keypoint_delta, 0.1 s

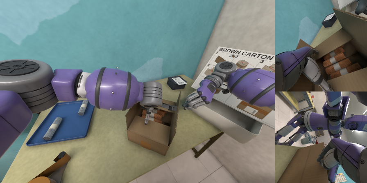R 213 298 284, -66 75 5, -41 -29 -87, 0, tips 9 45 122, 21 48 124, 7 44 68, -10 42 60. L 44 375 321, -15 99 1, -17 -2 -99, 85, tips 22 18 121, 24 -128 112, 6 -34 78, -9 -31 73. Base. Camera 480, 0 60 80, 100 0 0

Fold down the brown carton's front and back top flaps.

R500502500500500501500501501t502499501i500501501m500500500r500500500 L501502499500500504498500495t504498501i501500500m500500500r500500500 B500500500
